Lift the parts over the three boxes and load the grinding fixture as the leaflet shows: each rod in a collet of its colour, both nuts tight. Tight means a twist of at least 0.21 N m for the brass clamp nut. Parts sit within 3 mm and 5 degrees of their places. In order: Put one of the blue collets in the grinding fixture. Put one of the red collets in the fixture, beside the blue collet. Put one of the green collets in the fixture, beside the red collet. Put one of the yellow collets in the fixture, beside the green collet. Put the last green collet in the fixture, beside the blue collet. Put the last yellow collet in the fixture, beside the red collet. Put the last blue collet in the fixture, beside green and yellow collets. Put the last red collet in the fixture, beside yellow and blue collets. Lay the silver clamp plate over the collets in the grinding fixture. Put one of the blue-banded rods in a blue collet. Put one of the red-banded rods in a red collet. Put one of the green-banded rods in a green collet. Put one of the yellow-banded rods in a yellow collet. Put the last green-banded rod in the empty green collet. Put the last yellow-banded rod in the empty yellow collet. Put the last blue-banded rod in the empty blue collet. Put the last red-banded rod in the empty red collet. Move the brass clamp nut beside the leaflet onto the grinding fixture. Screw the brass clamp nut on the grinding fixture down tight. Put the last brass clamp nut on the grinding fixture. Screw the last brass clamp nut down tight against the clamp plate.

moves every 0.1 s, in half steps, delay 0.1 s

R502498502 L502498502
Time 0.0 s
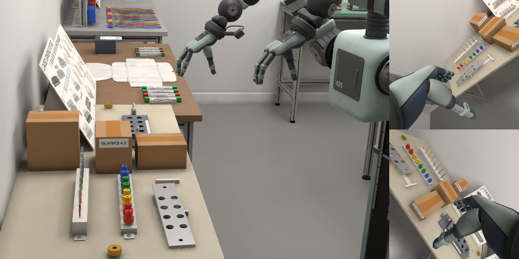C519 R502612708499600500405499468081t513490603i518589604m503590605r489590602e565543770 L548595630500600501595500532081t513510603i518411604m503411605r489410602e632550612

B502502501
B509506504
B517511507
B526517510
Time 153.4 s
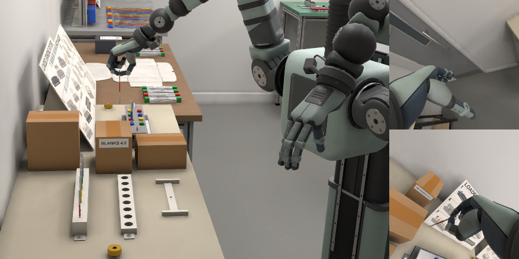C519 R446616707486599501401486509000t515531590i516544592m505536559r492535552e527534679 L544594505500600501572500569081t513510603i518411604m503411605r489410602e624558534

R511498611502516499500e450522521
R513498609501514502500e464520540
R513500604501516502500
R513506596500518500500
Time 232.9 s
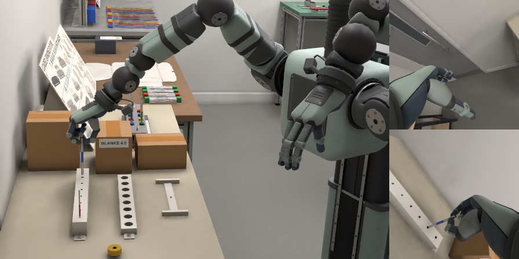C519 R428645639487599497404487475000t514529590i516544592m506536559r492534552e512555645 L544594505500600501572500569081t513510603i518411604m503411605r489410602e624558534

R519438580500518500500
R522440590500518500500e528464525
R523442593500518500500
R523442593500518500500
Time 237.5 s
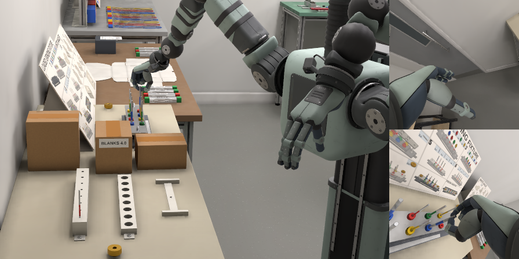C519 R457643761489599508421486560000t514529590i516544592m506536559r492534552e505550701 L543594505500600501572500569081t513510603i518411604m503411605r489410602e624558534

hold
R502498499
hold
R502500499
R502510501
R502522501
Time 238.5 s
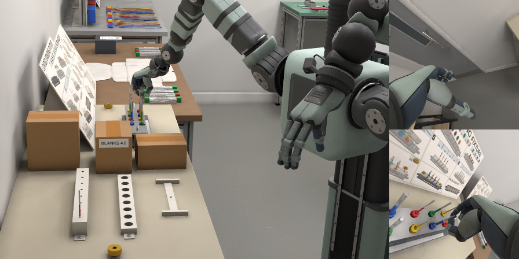C519 R457648761489599508421486560000t514529590i516544592m506536559r492534552e503553703 L543594505500600501572500569081t513510603i518411604m503411605r489410602e624558534

hold
Rt500501500i500499499
Ri500499500
Rt500499500i500501500
hold
Rt500499500i500501500
Rt500498500i500501500
Rt500496500i499503500
Rt500495500i499507500m500500501r500500501
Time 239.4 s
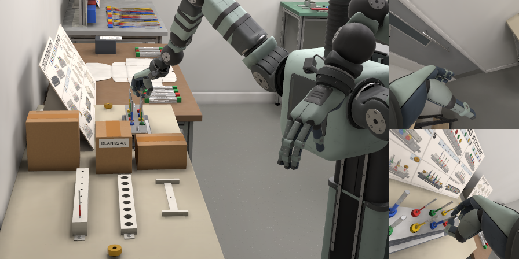C519 R457649761489599508421486560001t514528590i516546592m506536559r492534552e503553703 L543594505500600501572500569081t513510603i518411604m503411605r489410602e624558534

Rt500497500m500500502r500500502
Rt500499500
Rt500501500m499500502r500500502
Ri500501499
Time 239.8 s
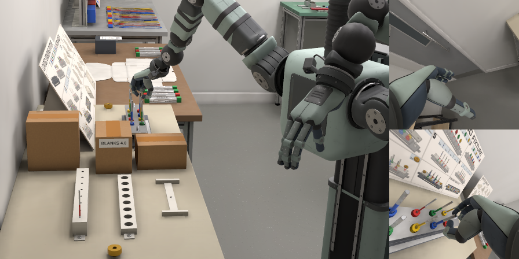C519 R457649761489599508421486560008t514524590i515552592m506536561r492534554e503553703 L543594505500600501572500569081t513510603i518411604m503411605r489410602e624558534

hold
hold
R502496499
R501480496
R500462485
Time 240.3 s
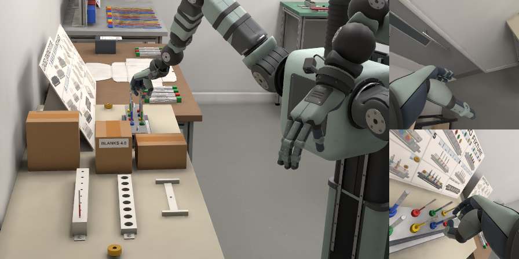C519 R457648761489599508421486560007t514525590i515553591m505536562r492534555e503553703 L543594505500600501572500569081t513510603i518411604m503411605r489410602e624558534

R497464455500492500500
R495474424500486500500
R491480405500482500500
R490482399500484500500
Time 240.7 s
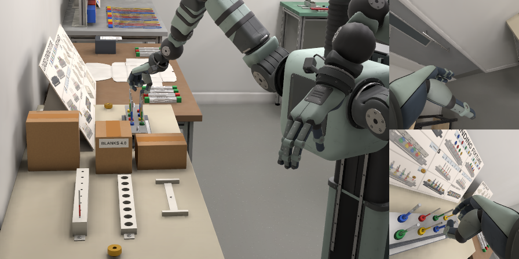C519 R456643755488599508419486557007t514525590i515553591m505536562r492534555e506548695 L544594506500600500572500569081t513510603i518411604m503411605r489410602e624558534

R489484397500484500500
R491486396500484500500
R491490396498482501500
R490494399498480501500
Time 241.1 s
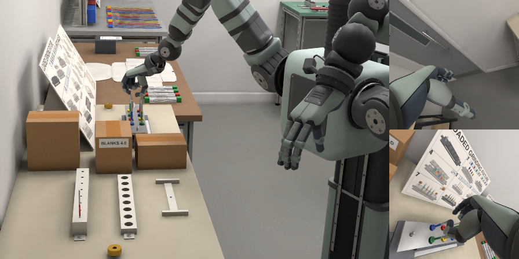C519 R453639730487599507412485545007t514525590i515553591m505536562r492534555e509544680 L543594505500600501572500569081t513510603i518411604m503411605r489410602e624558534

R489496397498478499500
R489498395499476498500
R489500395500478500500
R489500397500480500500e518510432
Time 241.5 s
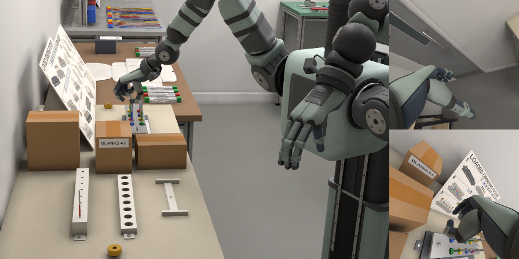C519 R451638707487599504406486530007t514525590i515553591m505536562r492534555e514543668 L544594505500600501572500569081t513510603i518411604m503411605r489410602e624558534

R489500397498480501500e520512434
R490500395498480501500
R489500397500482500500e525506455
R490500399499482498500e524498474
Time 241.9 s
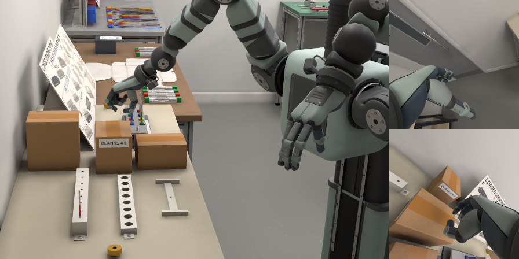C519 R448638684486599502402486516007t514525590i515553591m505536562r492534555e519545654 L544594505500600501572500569081t513510603i518411604m503411605r489410602e624558534

R488500399498480501500e519492493
R489502397498480501500e511492503
R487502398498482501500e504494505
R487504398500482500500e496502501
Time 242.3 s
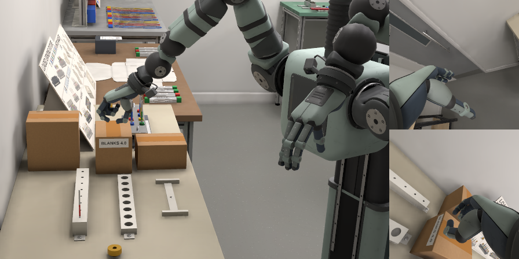C519 R446638665486599501401486504007t514525590i515553591m505536562r492534555e523544651 L544594505500600501572500569081t513510603i518411604m503411605r489410602e624558534

R489504397500480500500e490506501
R489506397500480500500e488514489
R489506397498480501500e483518484
R489508397498480501500e479520485
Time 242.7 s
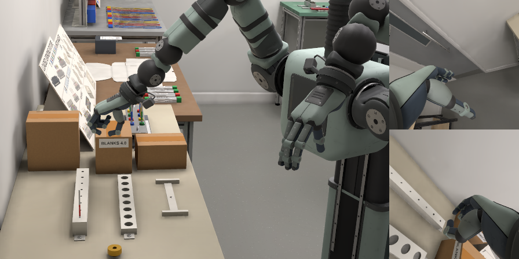C519 R443639642487599499401487490007t514525590i515553591m505536562r492534555e522545650 L544594505500600501572500569081t513510603i518411604m503411605r489410602e624558534

R488508399500480500500e478526481
R488508399500482500500e473530485
R489506397498482501500
R488506399498480499500
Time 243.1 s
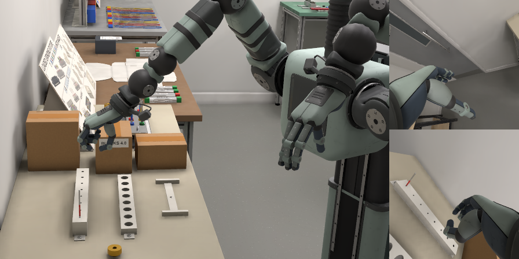C519 R440641619487599497404487476007t514525590i515553591m505536562r492534555e518550647 L544594505500600501572500569081t513510603i518411604m503411605r489410602e624558534

R490508399500480500500
R490508399500480500500e470546475
R491508411498482501500e468546482
R490510430498486501500
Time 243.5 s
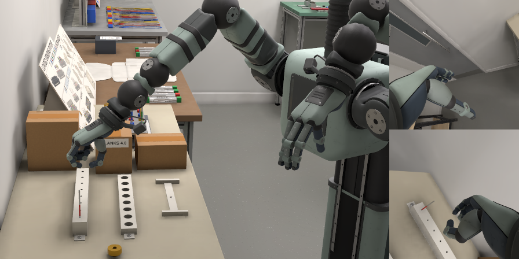C519 R438643593488599495409487461007t514525590i515553591m505536562r492534555e513558641 L544594505500600501572500569081t513510603i518411604m503411605r489410602e624558534

R494522458498490501500
R498528480498496501500
R500520494
hold
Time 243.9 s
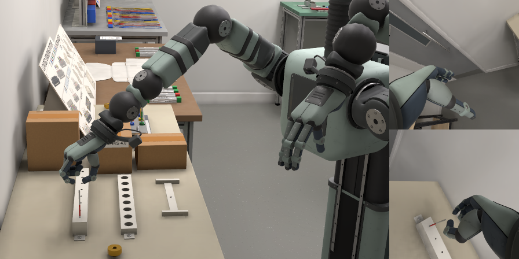C519 R436647582489599494412487454007t514525590i515553591m505536562r492534555e509566637 L544594505500600501572500569081t513510603i518411604m503411605r489410602e624558534

hold
hold
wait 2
R500498506
hold
